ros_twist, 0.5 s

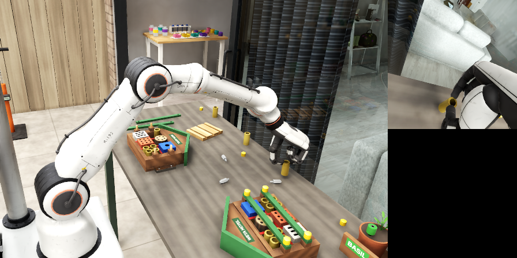R 828 6 60, 1 0 -100, 93 -37 1, 7, tips 25 45 154, 26 85 157, 9 62 92, -14 58 82, -31 59 74. Base. Camera 15 -785 720, 42 79 -44, 89 -45 4

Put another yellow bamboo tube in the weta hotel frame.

twist: {linear: {x: -0.141, y: 0.174, z: 0.037}, angular: {x: 0.03, y: 0.01, z: -0.28}}
gripper: {position: 0.000}
thumb: {thumb_x: 0.000, thumb_y: 0.000, thumb_z: 0.000}
index: {index_x: 0.000, index_y: 0.000, index_z: 0.000}
middle: {middle_x: 0.000, middle_y: 0.002, middle_z: -0.003}
ring: {ring_x: 0.001, ring_y: 0.006, ring_z: -0.003}
little: {little_x: -0.001, little_y: 0.001, little_z: -0.002}
cmd_vel: {linear: {x: 0.000, y: 0.000}, angular: {z: 0.000}}
